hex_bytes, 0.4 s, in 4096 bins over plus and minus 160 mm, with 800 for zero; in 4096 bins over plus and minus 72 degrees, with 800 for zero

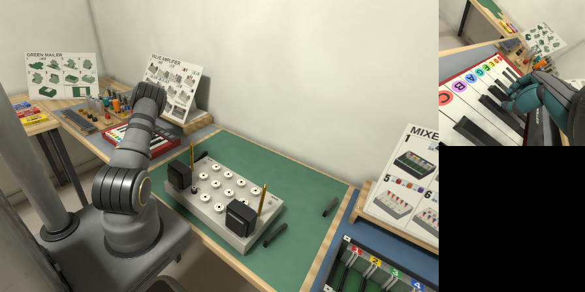R -381 554 926, -9 100 0, -77 -7 63, 17, tips 13 27 104, 18 57 106, 3 56 106. Base. Camera 610, 3 56 83, 100 -5 0

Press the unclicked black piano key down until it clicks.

7FD80176F82B7EF801C047F07E17FE8027F48008007F77F4800800800
